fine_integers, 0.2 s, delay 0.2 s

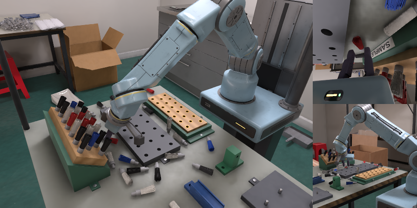R 679 -8 833, 24 -35 -91, 83 56 0, 25. Base. Camera 879 525 1307, -49 -69 -53, -83 56 3
67876,-822,83336,12853,24254,-2838,2500,0,0,0

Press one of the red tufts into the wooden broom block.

68163,-1204,81378,12834,24251,-2829,2500,2,-11,1
